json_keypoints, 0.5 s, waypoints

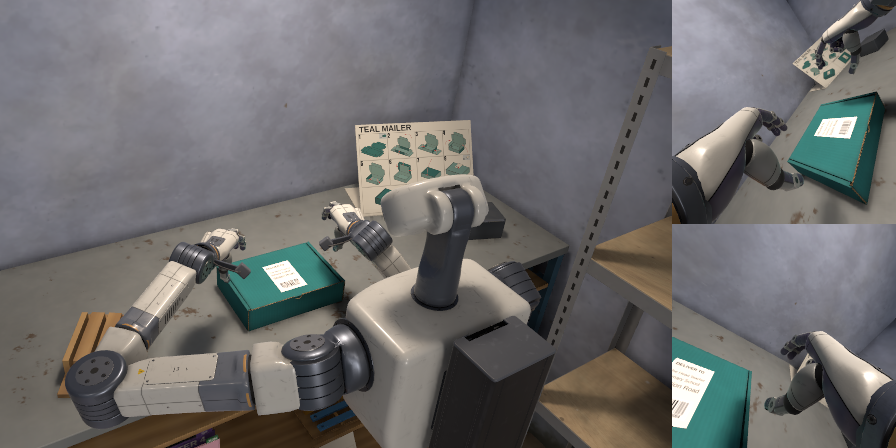R 578 -145 1040, 56 -11 -82, 80 -16 57, 73, tips 15 2 124, 23 90 125, 6 91 125, -10 40 66, -21 39 60. L 573 135 1039, 34 -34 -88, -60 64 -48, 73, tips 15 -3 125, 24 -91 126, 6 -90 125, -10 -41 66, -22 -39 59. Base. Camera -527 625 1923, 69 -49 -54, -53 -84 8
{"right": {"points": [510.8, -131.9, 1138.2, 541.1, -138.0, 1013.3, 615.8, -152.8, 1066.8], "thumb": [15.0, 2.5, 124.3], "index": [23.5, 90.3, 125.2], "middle": [6.4, 90.9, 125.3], "ring": [-9.7, 40.2, 66.0], "little": [-21.2, 38.7, 59.7]}, "left": {"points": [532.5, 176.4, 1144.0, 545.0, 165.1, 1016.4, 600.9, 105.8, 1061.0], "thumb": [15.1, -2.5, 124.6], "index": [23.5, -90.5, 125.6], "middle": [5.9, -90.3, 125.2], "ring": [-10.2, -40.6, 66.1], "little": [-21.5, -39.0, 59.5]}, "base": [0.0, 0.0, 0.000]}

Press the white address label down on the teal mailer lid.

{"right": {"points": [509.1, -132.5, 1138.2, 539.5, -138.6, 1013.3, 614.1, -153.4, 1066.7], "thumb": [15.1, 2.6, 124.4], "index": [23.4, 91.0, 125.9], "ring": [-9.7, 40.1, 65.6], "little": [-20.9, 38.7, 59.7]}, "left": {"points": [532.8, 175.9, 1144.0, 545.5, 164.4, 1016.6, 601.1, 105.4, 1060.9], "thumb": [14.7, -3.3, 124.3], "index": [23.3, -90.3, 125.4], "middle": [5.9, -90.4, 125.2], "ring": [-10.4, -40.5, 65.4], "little": [-21.3, -39.0, 59.6]}, "base": [0.1, 0.0, 0.000]}
